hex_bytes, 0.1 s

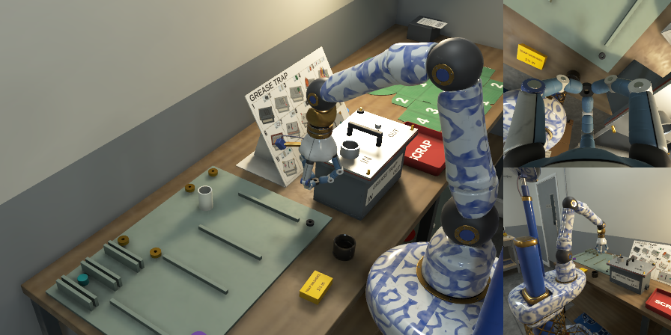R 151 868 1131, -1 100 1, 53 0 85, 16, tips 0 -17 131, 14 8 131, -13 9 131. Base. Camera 1057, 0 59 81, 100 1 0

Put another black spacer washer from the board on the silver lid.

77B89B7A9809801665FD1800800800800800800800800800800800800
